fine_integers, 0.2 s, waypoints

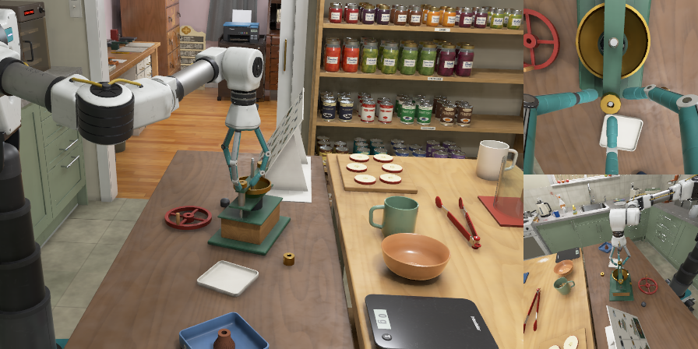R 627 -128 177, 0 0 -100, 62 -79 0, 38, tips 0 -26 198, 23 11 199, -20 14 199. Base. Camera 564 -1395 700, 8 93 -37, 100 -8 3
62720,-12825,17727,-29674,-10256,27,3814,0,-2598,19832,2291,1144,19877,-2049,1401,19868,0,0,0

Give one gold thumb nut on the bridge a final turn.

62682,-12794,18642,-29670,-10265,28,3977,0,-2713,19875,2307,1265,19974,-2212,1367,19961,8,13,1
